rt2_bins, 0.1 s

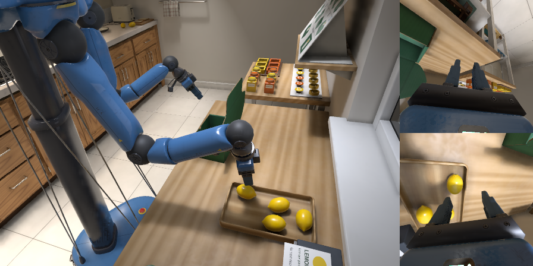R 553 -342 123, 24 28 -93, 20 93 32, 69. L 503 259 141, 57 0 -82, 0 100 0, 30. Base. Camera 306 -951 728, 13 82 -56, 98 -19 -6

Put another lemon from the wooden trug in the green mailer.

0 129 127 114 128 128 123 67 128 128 128 128 128 128 175 128 128 128
